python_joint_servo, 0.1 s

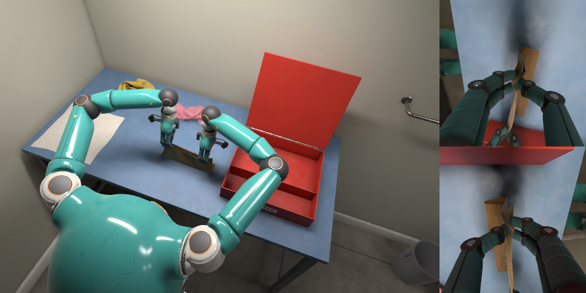R joints 114 52 -76 96 -72 94 68, 467 -83 102, -16 0 -99, -99 -3 16, 0, tips 0 -10 145, 12 3 146, -12 3 146. L joints 110 51 -67 95 -74 101 75, 467 85 123, -16 0 -99, 98 7 -16, 0, tips 0 10 145, 12 -3 146, -12 -3 146. Torso joints 416. Base. Camera -148 -302 1053, 59 16 -79, 35 -94 7
right.servo_j([1.988, 0.904, -1.325, 1.674, -1.250, 1.634, 1.186])
right.gripper.move(0.000)
right.move_thumb(0.000, -0.010, 0.145)
right.move_index(0.012, 0.003, 0.146)
right.move_middle(-0.012, 0.003, 0.146)
left.servo_j([1.923, 0.886, -1.163, 1.664, -1.295, 1.757, 1.316])
left.gripper.move(0.000)
left.move_thumb(0.000, 0.010, 0.145)
left.move_index(0.012, -0.003, 0.146)
left.move_middle(-0.012, -0.003, 0.146)
torso.move(0.416)
base.move(0.000, 0.000, 0.000)

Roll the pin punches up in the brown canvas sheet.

right.servo_j([1.988, 0.875, -1.328, 1.594, -1.249, 1.654, 1.138])
right.move_thumb(0.000, 0.004, 0.138)
right.move_index(0.012, -0.008, 0.141)
right.move_middle(-0.012, -0.008, 0.141)
left.servo_j([1.926, 0.858, -1.171, 1.576, -1.307, 1.772, 1.249])
left.move_thumb(0.000, -0.004, 0.138)
left.move_index(0.012, 0.007, 0.141)
left.move_middle(-0.012, 0.008, 0.141)
